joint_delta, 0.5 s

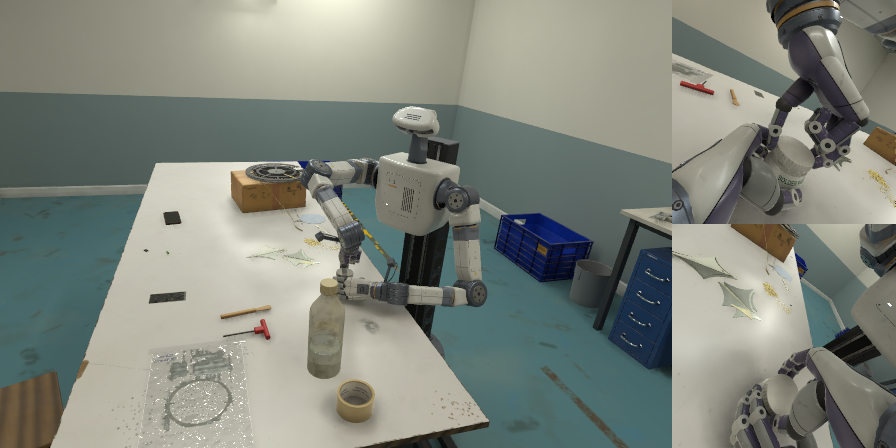R joints 99 -2 -113 74 -55 102 32, 448 8 71, 0 0 -100, -78 -62 0, 53, tips 9 13 124, 25 80 125, 7 82 126, -10 43 56, -22 42 51. L joints 8 22 -19 105 91 -56 2, 444 10 33, -34 -86 -38, -88 43 -19, 56, tips 15 -12 124, 22 -83 126, 5 -84 125, -12 -81 121, -27 -80 109. Torso joints 586. Base. Camera 1490 887 822, -69 -62 -38, -68 73 6

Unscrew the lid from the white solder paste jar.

R544477436501561459470487t500500500i500501500m500501500r500500500l501499501 L502500499497500499500485t499465491i499519498m500510498r500504500l499501500 B500500500
